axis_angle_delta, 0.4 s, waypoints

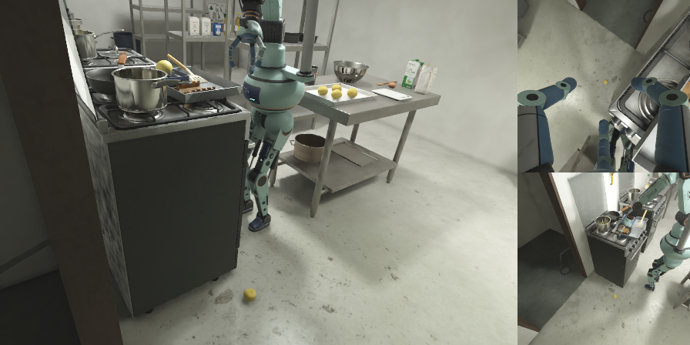R 393 375 1087, 27 38 -89, 17 -92 -34, 90, tips 0 -53 147, 46 26 147, -46 27 147. Base. Camera 1078 1317 1314, -56 -67 -49, -80 60 10

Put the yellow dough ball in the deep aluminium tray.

position: 0.0 0.8 -0.1; rotation: -0.18 -0.84 -0.51 0.7; gripper: 9.0; thumb: 0.0 0.0 0.0; index: 0.0 0.1 0.0; middle: 0.0 0.0 0.0
base: 0.0 0.0 0.0
